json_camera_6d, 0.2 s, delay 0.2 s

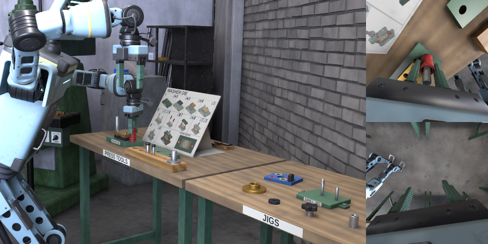R -167 -120 1555, -2 99 16, 78 12 -62, 74. L -237 40 2344, -3 98 17, -40 14 -90, 33. Base. Camera 514, 2 -99 -17
{"right": {"position": [-0.167, -0.120, 1.555], "rotation": [0.626, -0.110, 0.772, 0.779, 0.117, -0.616], "gripper": 0.074}, "left": {"position": [-0.237, 0.040, 2.344], "rotation": [0.915, 0.098, -0.392, -0.403, 0.145, -0.904], "gripper": 0.033}, "base": [0.000, 0.000, 0.000]}

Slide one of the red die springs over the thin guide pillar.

{"right": {"position": [-0.167, -0.120, 1.555], "rotation": [0.626, -0.110, 0.772, 0.779, 0.117, -0.616], "gripper": 0.074}, "left": {"position": [-0.237, 0.040, 2.344], "rotation": [0.915, 0.098, -0.392, -0.403, 0.145, -0.904], "gripper": 0.043}, "base": [0.000, 0.000, 0.000]}
